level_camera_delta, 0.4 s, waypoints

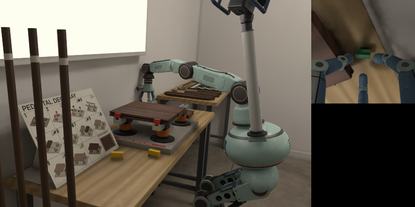R -35 452 1962, 2 99 -12, -17 12 98, 43, tips 0 -29 147, 26 15 147, -25 15 147. Base. Camera 499, 1 22 98, 100 -5 0

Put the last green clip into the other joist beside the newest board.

R500518498499500500501i500500500m500500500 B500500500
